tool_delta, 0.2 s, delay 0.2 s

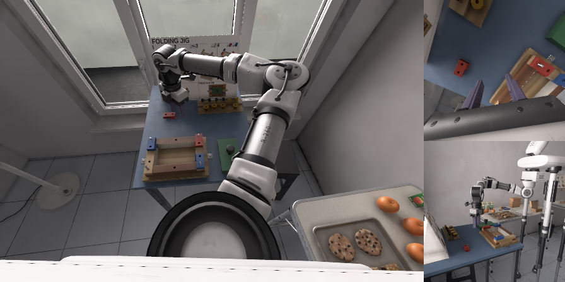R -143 493 502, 0 100 -1, 75 -1 -66, 48. Base. Head 1 55. Camera 620, 0 82 58, 100 0 0

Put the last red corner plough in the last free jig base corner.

R510399513501500572500 B500500500
